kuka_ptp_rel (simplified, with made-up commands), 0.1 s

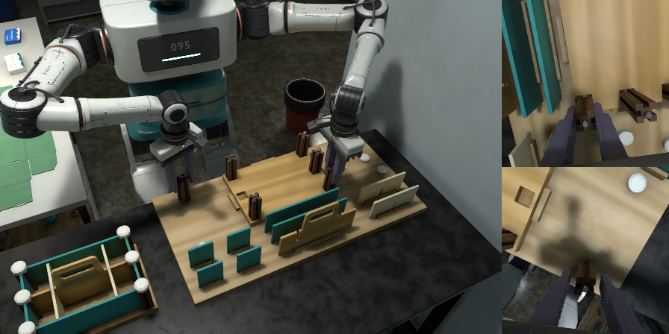R joints 99 26 -104 123 -89 77 -108, 323 -66 96, 0 0 -100, 40 -92 0, 44. L joints 107 63 -116 107 -86 78 -43, 433 331 99, 0 0 -100, -100 -10 0, 25. Torso joints 299. Base. Camera 1124 -184 986, -64 25 -72, 34 94 2

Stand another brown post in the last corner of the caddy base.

R: PTP_REL {A1 -0.11, A2 -0.04, A3 -0.09, A4 -0.11, A5 -0.13, A6 -0.07, A7 -0.05}
L: GRIP(0.0)
